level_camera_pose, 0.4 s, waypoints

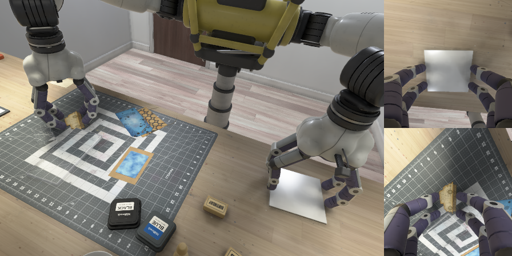R -365 503 593, 0 100 0, 87 0 49, 47, tips 29 -36 234, 29 36 235, -29 36 235, -29 -36 234. L 354 500 364, 0 100 0, -95 0 30, 128, tips 29 77 235, 29 -77 235, -29 -77 235, -29 77 235. Camera 537, 6 66 75, 100 -9 0
R409626398500600500587500549047t500500500i500500500m500500500r500500500 L589625341500600500405500530128t500500500i500500500m500500500r500500500

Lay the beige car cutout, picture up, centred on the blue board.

R409629398500600500587500549047 L589628341500600500405500530128
